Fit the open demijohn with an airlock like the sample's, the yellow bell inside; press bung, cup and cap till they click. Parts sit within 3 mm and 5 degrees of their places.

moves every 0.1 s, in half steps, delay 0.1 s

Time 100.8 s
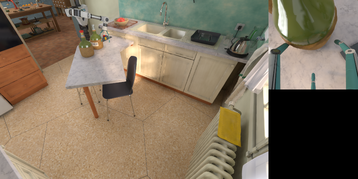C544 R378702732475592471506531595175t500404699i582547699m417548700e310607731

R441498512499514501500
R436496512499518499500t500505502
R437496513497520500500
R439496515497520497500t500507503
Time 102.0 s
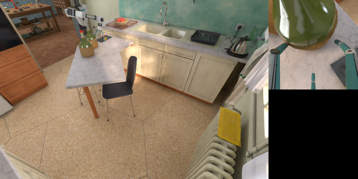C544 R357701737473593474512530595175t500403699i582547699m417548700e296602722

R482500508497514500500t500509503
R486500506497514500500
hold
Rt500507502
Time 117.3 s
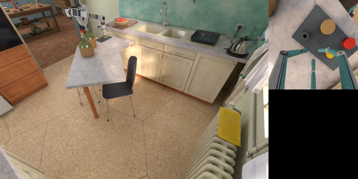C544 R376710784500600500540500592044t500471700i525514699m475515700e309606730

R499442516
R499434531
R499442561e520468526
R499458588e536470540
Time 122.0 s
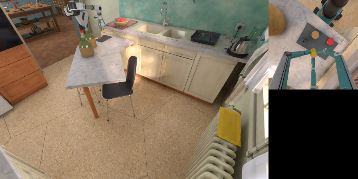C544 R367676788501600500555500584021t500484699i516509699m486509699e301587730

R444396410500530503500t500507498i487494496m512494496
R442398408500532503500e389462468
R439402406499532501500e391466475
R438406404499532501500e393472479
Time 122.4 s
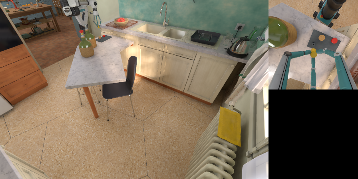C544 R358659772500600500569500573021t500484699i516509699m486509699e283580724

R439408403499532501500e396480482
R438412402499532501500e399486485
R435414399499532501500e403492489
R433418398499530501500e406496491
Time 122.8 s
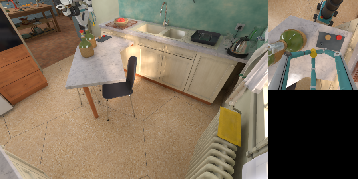C544 R347644755500600500581500558021t500484699i516509699m486509699e264575721

R433422395499528501500e413504492
R435430396499524501500e420508493
R436442397499522501500e427512494
R444460413499518501500e440514495
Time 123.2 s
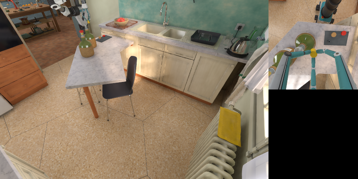C544 R336631737500600500590500544021t500484699i516509699m486509699e249575719

R458484436499512501500
R474500460499508501500
Ri486495495
R496502496
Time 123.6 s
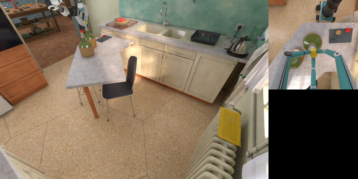C544 R329629725500600500593500538021t500484699i516509699m486509699e241577719

hold
Ri487494495m514494495
hold
hold
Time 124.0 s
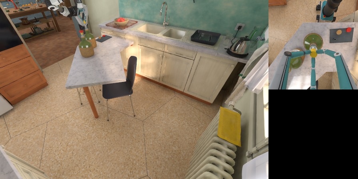C544 R328629725500600500593500537021t500485699i515510699m485509699e240578719

hold
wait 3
R497508503501500499500
R497520503501500496500
R496530502
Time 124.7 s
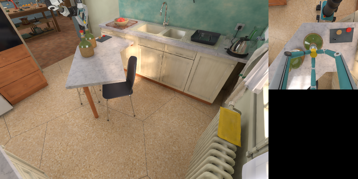C544 R329629725500600500593500537021t500485699i515510699m485509699e240578718

R499534501
R500534503
R500530503t500506498i488493495m514495495
R499520504
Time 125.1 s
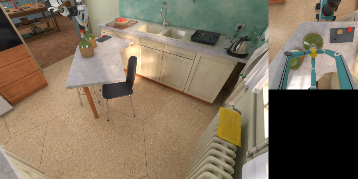C544 R328635725501600501593499537021t500485699i515510699m485509699e238581717

R499510504
hold
Rt500507498i486495495
hold
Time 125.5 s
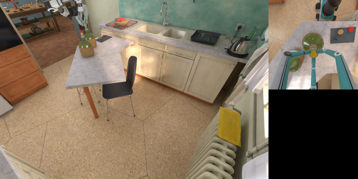C544 R328638725501600501593498537021t500484699i516509698m486509699e238583717

Rt500508498i485494495m514494495
Rt500494501i505502500m496503500
Rt500490502m496502499
Rt500490502i504501499
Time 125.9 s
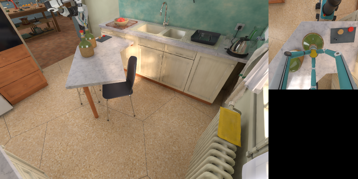C544 R328638725501600501593498537023t500484699i517509698m485510699e238583717

Rt500490502i505503500m495503500
Rt500490502i503502501m496502501
Rt500490501m497501501
Rt500490501i500501501
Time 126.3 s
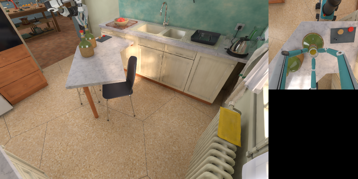C544 R328638725501600501593498537041t500469702i523512698m480513699e238583717

Rt500490501
Rt500490501
Rt500489500m500499500
Rt500489500
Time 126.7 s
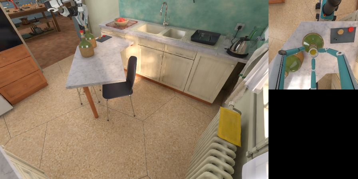C544 R328638725501600501593498537051t500456703i523513699m479513699e238583717

Rt500489500
Rt500489499
Rt500489499
R502494504t500477497
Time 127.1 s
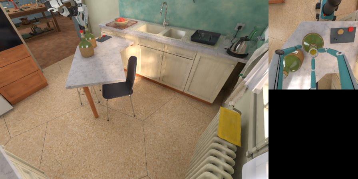C544 R328638725501600501593498537060t500441703i523513699m478512699e238583717

R506482505t500480498
R516470509t500484498e516482506
R547468523t500489499e543472509
R576478535500500503500t500490499e576468511
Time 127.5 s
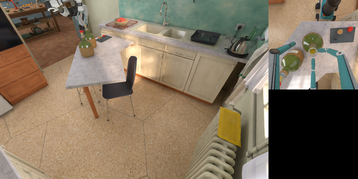C544 R329636725501600501593498537076t500418700i523513699m478512699e239582717

R596494546e595474510
R599510545t500498500e595484510
R577520537e571494507
R548526527499500499500
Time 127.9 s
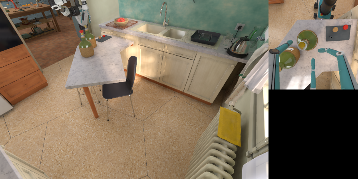C544 R343634731500600501593500537083t500408699i523513699m478512699e254576719

R522528514
R507524507
R500514503
R500506503
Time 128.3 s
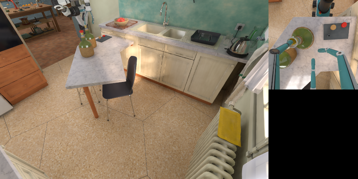C544 R349639734500600501593500537083t500408699i523513699m478512699e259577719

hold
hold
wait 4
R499500504
hold
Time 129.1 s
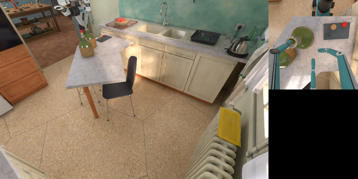C544 R349640734500600500593500537083t500408699i523513699m478512699e259577719

hold
R500500503
hold
R500498503
hold
R500498503
hold
R503498503
hold
R504500504t500500501
R503498503t500500501
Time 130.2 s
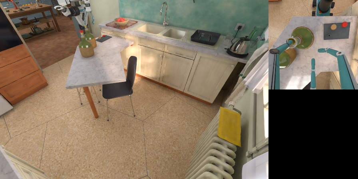C544 R350640734500600500593500537083t500408699i523513699m478512699e260577719

R503498503
Rt500502500
Rt500503500
Rt500504499
